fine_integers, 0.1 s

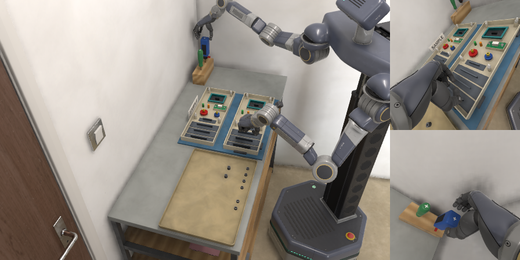R 395 -792 236, 0 0 -100, 80 -60 0, 58, tips 15 10 125, 21 83 126, 4 83 125, -12 84 122, -27 83 111. L 408 -119 92, -11 -8 -99, -37 93 -3, 6, tips 18 -32 107, 18 -62 108, 7 -44 74, -10 -40 66, -21 -39 59. Base. Camera 980 1012 1228, -20 -72 -66, -95 31 -5
39498,-79178,23582,-28069,-14055,36,5804,1493,1022,12473,2103,8333,12563,407,8319,12516,-1237,8411,12170,-2665,8270,11089,40817,-11903,9183,5646,-29632,881,618,1794,-3180,10653,1820,-6227,10826,651,-4369,7447,-972,-4013,6618,-2099,-3934,5927,0,0,0

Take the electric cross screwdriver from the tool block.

39491,-79271,20649,-28054,-14115,33,5808,1504,1000,12472,2100,8318,12563,408,8335,12519,-1240,8393,12168,-2793,8639,10919,40816,-11922,9178,5646,-29631,878,633,1812,-3153,10655,1814,-6231,10830,650,-4375,7464,-975,-4021,6582,-2073,-3936,5930,0,-3,1
